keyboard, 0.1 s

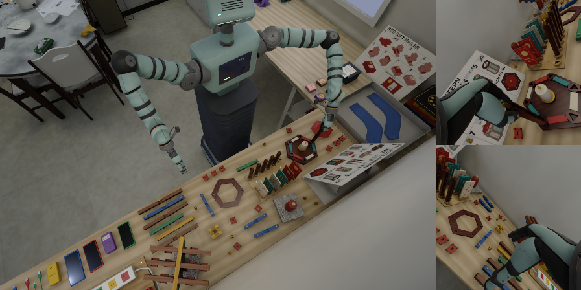R -225 972 390, 0 100 0, 51 0 -86, 81, tips 13 -10 103, 18 89 104, 3 90 105. L 536 1085 624, -1 100 1, 5 -1 100, 6, tips 13 -27 104, 13 -53 105, 5 -38 53. Base. Camera 2052, -4 90 44, 100 4 0

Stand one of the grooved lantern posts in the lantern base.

L> f3 x6
